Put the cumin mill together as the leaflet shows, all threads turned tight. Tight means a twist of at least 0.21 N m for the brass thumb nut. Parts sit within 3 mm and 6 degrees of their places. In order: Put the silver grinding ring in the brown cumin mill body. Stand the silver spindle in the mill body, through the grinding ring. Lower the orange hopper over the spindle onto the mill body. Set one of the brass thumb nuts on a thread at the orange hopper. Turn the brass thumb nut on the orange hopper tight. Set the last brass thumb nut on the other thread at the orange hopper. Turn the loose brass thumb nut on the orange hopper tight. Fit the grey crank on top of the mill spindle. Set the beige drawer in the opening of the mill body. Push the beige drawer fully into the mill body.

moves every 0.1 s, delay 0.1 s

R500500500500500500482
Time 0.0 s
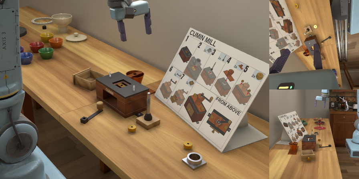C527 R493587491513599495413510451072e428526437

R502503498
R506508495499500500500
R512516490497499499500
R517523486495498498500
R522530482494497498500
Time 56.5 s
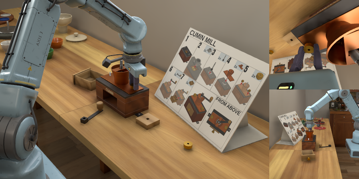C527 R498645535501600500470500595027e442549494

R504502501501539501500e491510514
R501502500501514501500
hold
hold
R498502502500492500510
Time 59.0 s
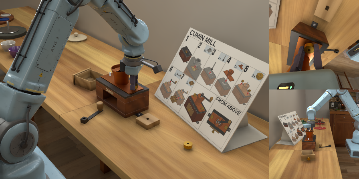C527 R498645529500600500466500406025e460544476

R495501504500555501500
R496501505500556501500
R496501506500557501500
R498501506500556501500e484504517
R499501507500558501500
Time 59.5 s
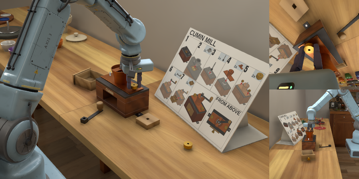C527 R496645531500600500401500484025e452544482

R500501507500558501500
R502501506500559501500
R503501505500558502500
R504502505501560502500
R505502503501560501500e486512520
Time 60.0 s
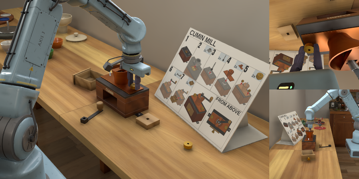C527 R497645534501600500442501581025e444548491

R506502502500559501500e486513521
R504502502501544501510e491511515
R501502503501511501500
R497502504500481501500
R495500501500458500500
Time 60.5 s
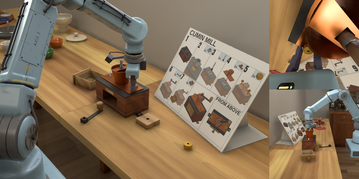C527 R499645536500600500502500600035e438553499

R492499499500445500500
R492499496500441500500
R494500495501442499500
R494500493501441499500
R496499492500441500500e511492484
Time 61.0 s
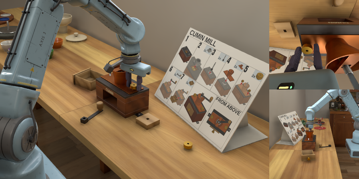C527 R495645534500600500415500553035e445547490

R498499491500442500500
R500500491500442499500
R503500491500443499500
R504500492500443500500
R506500494500445500500
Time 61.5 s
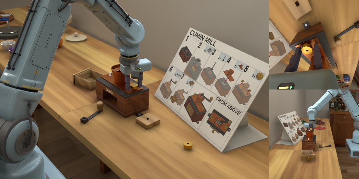C527 R495645529500600500415500448035e453544481

R507499495500444499497
R507500497500445499500e513501490
R507500499500451500467e512502493
R504500502500480500500
R499500502500511501500
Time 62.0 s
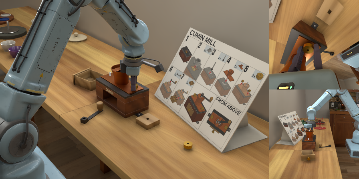C527 R499645528500600500493500400027e461544475

R495500501500535501500
R494500502500551501500
R494500503500555501500
R495501504500556501500
R496501505500556501500
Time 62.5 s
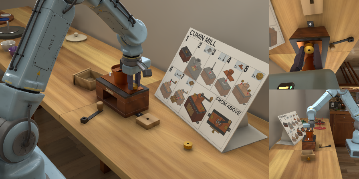C527 R497645529500600500425500434025e456544479

R497501506500557501500e483503516
R498501506500557501500
R500501507500558501500
R501501506500559501500
R502501506500559501500
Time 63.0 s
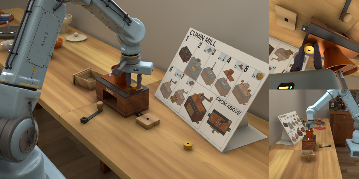C527 R496645533501600500407501536025e448546487

R504501505500558501500
R505501504501558501500e487511520
R506502503501559501500e486513520
R506502501501557501500e488513519
R504502501501539501500
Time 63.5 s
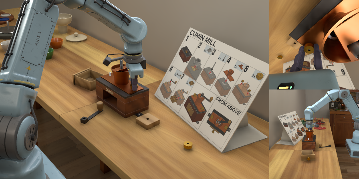C527 R499645535501600500491501600025e440551496

R501502501501516501500
hold
hold
R499501502501491501510
R497501503501480501500
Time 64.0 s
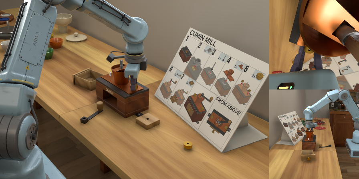C527 R499645535501600500514500599025e438553500

R495501503501463500500
R493500500500448500500
R493499497500443500500
R493499496500441500500
R494499494500441499500
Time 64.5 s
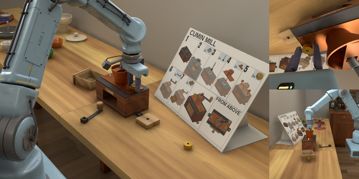C527 R496645535500600500436500577035e443549493

R496500492500441499500e510492483
R497500492500442500500e511493484
R499500491500442500500e513494483
R502499491500442500500e514495483
R503500492500445500500e514496485
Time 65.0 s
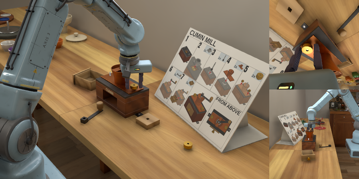C527 R495645530500600500403500474035e450545483

R505500494500445500500
R506500494500445500497
R507500496501445500500
R508499498501445500466
R506500501500467499500
